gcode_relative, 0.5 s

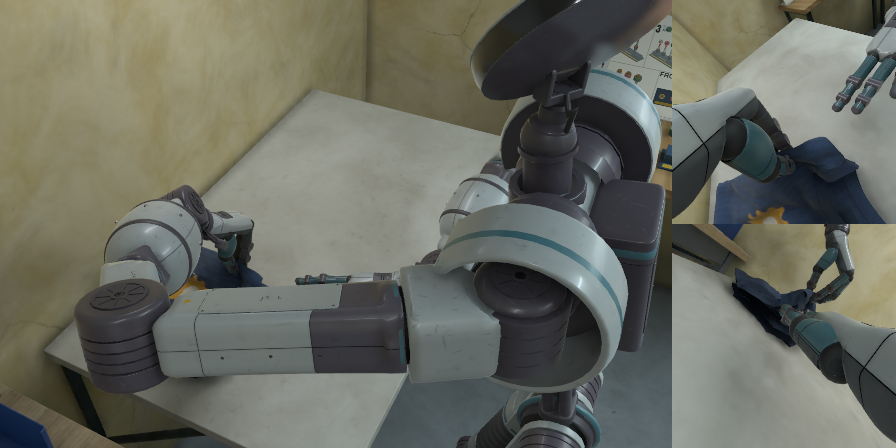R 399 -142 821, 44 2 -90, 86 29 43, 35, tips 72 128 92, 38 177 119, 7 190 125. L 629 -66 952, 0 0 -100, 10 99 0, 2, tips 21 -44 154, 29 -67 156, 6 -66 155. Base. Camera -29 789 1989, 33 -68 -66, -90 -43 -1

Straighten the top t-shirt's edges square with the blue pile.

T1 G91 G1 X0.0 Y0.0 Z0.0 A0.0 B0.0 C0.0 S35.1
T2 G91 G1 X-7.1 Y-14.1 Z-22.3 A-0.2 B-0.4 C0.0 S0.0
